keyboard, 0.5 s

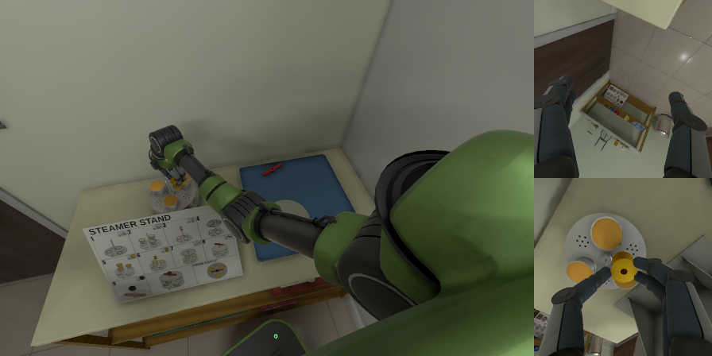R -353 690 543, 3 100 -1, 89 -3 -46, 29, tips 0 -24 145, 12 22 147, -12 22 147. L -758 700 22, -53 81 25, 31 46 -83, 126, tips 0 75 145, 12 -74 147, -12 -74 147. Base. Head -33 51. Camera 869, 0 78 62, 100 0 0

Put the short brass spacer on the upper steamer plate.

R> a28 r26 w2 q2 x15
